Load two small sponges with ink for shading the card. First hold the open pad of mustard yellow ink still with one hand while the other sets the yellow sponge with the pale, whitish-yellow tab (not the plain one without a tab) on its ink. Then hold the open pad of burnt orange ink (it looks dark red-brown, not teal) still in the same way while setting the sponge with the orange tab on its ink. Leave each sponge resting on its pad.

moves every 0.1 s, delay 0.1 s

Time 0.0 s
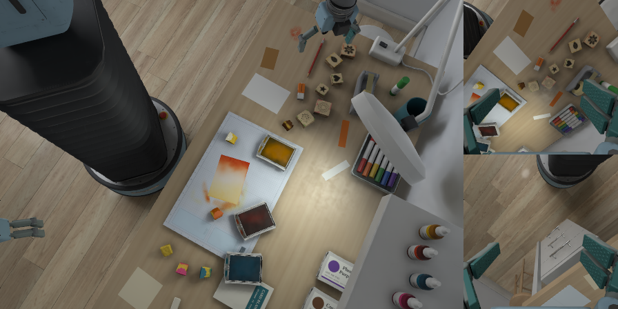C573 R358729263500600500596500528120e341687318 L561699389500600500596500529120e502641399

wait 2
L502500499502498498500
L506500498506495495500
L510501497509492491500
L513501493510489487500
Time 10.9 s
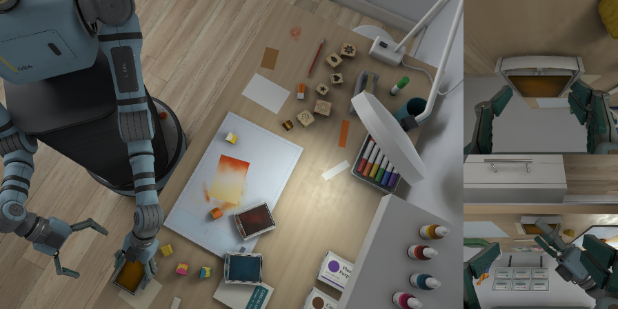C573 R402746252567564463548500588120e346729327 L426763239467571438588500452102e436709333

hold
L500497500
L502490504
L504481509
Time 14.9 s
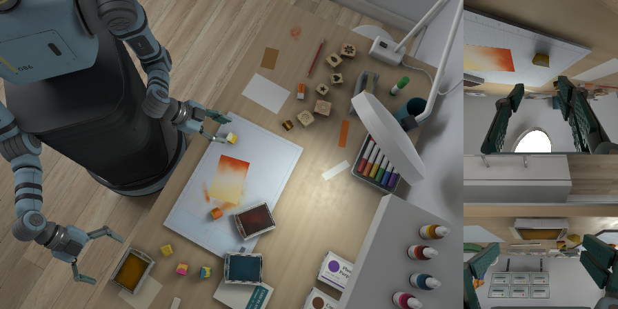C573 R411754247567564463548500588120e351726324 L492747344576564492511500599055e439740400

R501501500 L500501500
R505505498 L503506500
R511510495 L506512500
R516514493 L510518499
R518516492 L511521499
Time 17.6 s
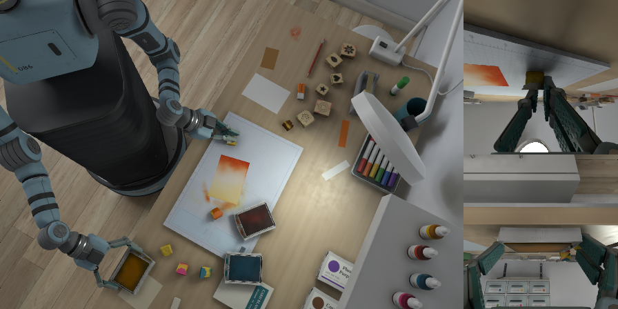C573 R422764242567564463548500588110e357717317 L499759344576564492511499599015e445738405

hold
hold
hold
L498500499
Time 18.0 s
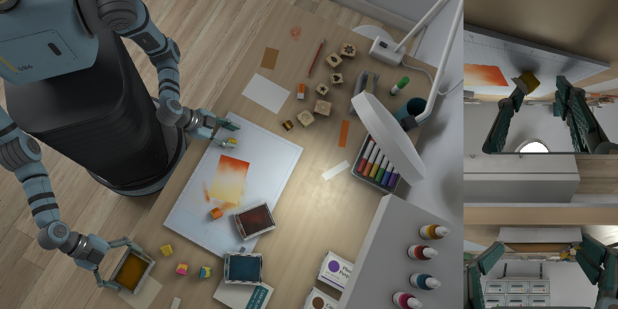C573 R422764242567564463548500588110e357717317 L499759344576564492511500599050e445738405

L495500496
L493500495
L493500496
L495500497
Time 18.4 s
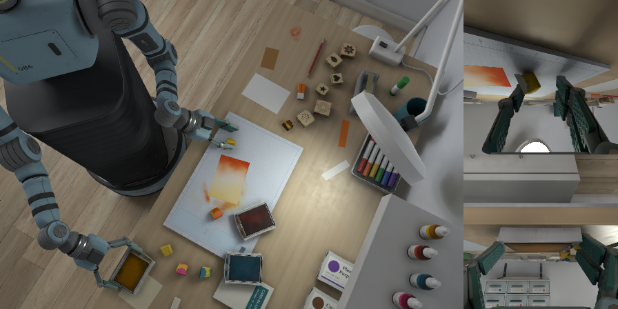C573 R422764242567564463548500588110e357717317 L496759342576564492511499599050e441739403

hold
hold
hold
L500500500500500500461
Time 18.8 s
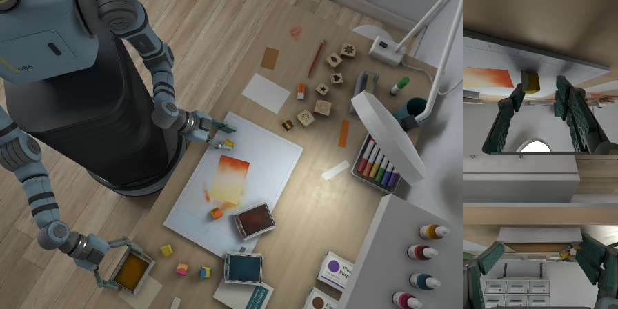C573 R422764242567564463548500588110e357717317 L496759342576564492511500599050e440739403

hold
hold
hold
hold
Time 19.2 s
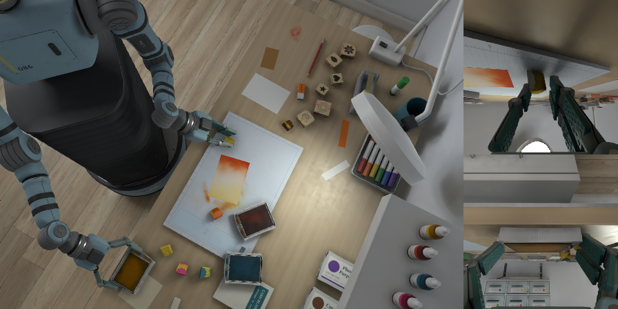C573 R422764242567564463548500588110e357717317 L496759342576564492511500599012e440739403

hold
hold
hold
L500491500
L499481498500502500500
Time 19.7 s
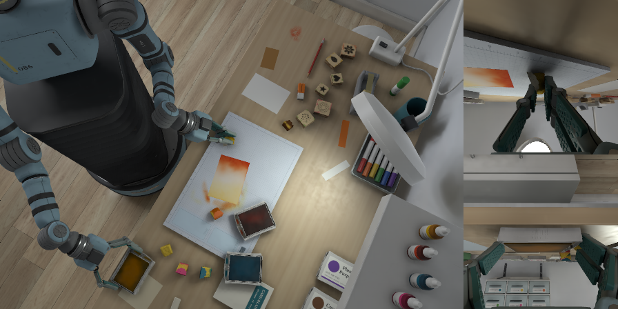C573 R422764242567564463548500588110e357717317 L496758342576564492511499599011e441739403

L494475490500507500500
L489475482500513500500
L485482477500517500500
L483490475500519500500
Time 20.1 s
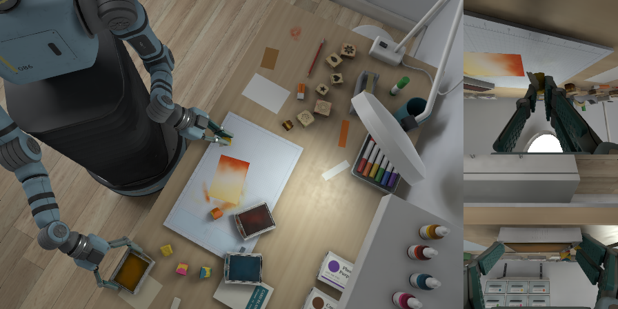C573 R422764242567564463548500588110e357717317 L492749336574565480526500596011e440739400

L483496474500519501500
L482498474500520501500
L482500474500520501500
L482500474500521501500
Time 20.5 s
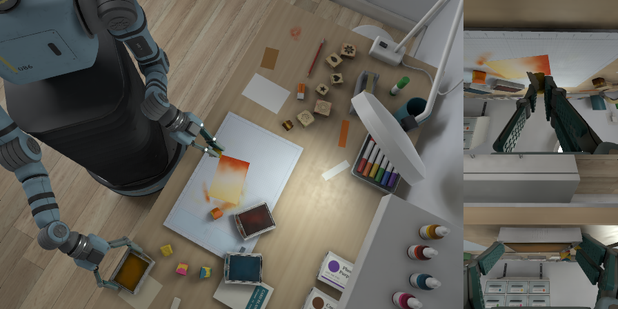C573 R422764242567564463548500588110e357717317 L485748326565566462551499586011e436740398

L482500475500521501500
L482499475499520501500
L482499474499520501500
L482499474500521501500
